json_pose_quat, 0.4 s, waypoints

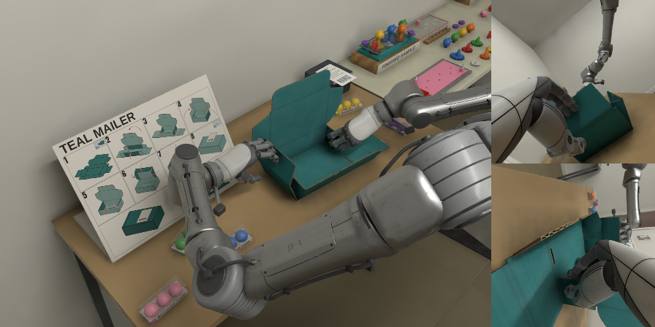R 598 -110 30, 66 17 -73, -24 97 1, 0, tips 17 43 133, 26 57 135, 7 55 135, -12 54 131. L 575 167 91, 8 -72 -69, 1 69 -72, 48, tips 13 -19 134, 24 -83 135, 6 -83 135, -11 -84 131. Base. Camera -121 698 916, 61 -41 -68, -56 -83 0
{"right": {"position": [0.598, -0.110, 0.030], "rotation": [0.362, -0.112, 0.924, 0.049], "gripper": 0.000, "thumb": [0.017, 0.043, 0.133], "index": [0.026, 0.057, 0.135], "middle": [0.007, 0.055, 0.135], "ring": [-0.012, 0.054, 0.131]}, "left": {"position": [0.575, 0.167, 0.091], "rotation": [0.037, -0.012, 0.918, -0.394], "gripper": 0.048, "thumb": [0.013, -0.019, 0.134], "index": [0.024, -0.083, 0.135], "middle": [0.006, -0.083, 0.135], "ring": [-0.011, -0.084, 0.131]}, "base": [0.000, 0.000, 0.000]}

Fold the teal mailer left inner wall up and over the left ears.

{"right": {"position": [0.597, -0.110, 0.028], "rotation": [0.354, -0.110, 0.928, 0.043], "thumb": [0.013, 0.074, 0.118], "index": [0.020, 0.033, 0.122], "middle": [0.006, 0.048, 0.131], "ring": [-0.011, 0.051, 0.129]}, "left": {"position": [0.578, 0.110, 0.086], "rotation": [0.041, -0.015, 0.910, -0.411], "gripper": 0.050, "thumb": [0.013, -0.018, 0.134], "index": [0.024, -0.084, 0.136], "ring": [-0.011, -0.085, 0.132]}}
